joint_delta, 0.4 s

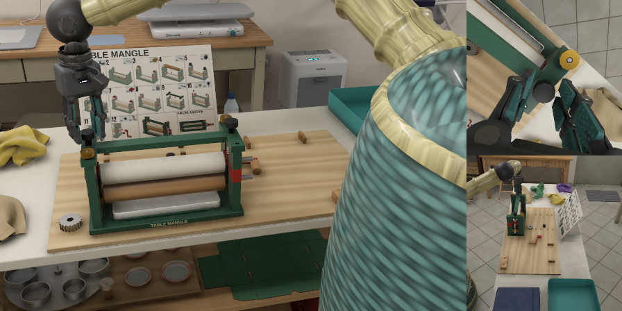R joints 122 30 50 91 -62 -70 -112, 818 -155 247, 0 -1 -100, 37 93 -1, 38. Torso joints 658. Base. Camera 65 462 706, 46 -74 -49, -84 -54 2

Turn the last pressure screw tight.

R475517541500471476211500 B500500500
